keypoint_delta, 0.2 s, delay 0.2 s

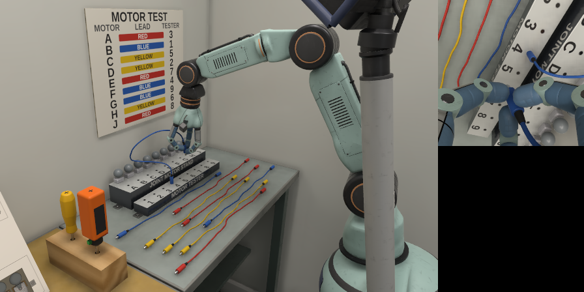R -94 423 1023, -10 99 8, -81 -13 57, 8, tips 0 -11 142, 12 4 133, -12 4 133. Base. Camera 587, 1 37 93, 100 -3 0

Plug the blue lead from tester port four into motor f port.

R480495577462494527475489515t500504498i486496490m512496491 B500500500
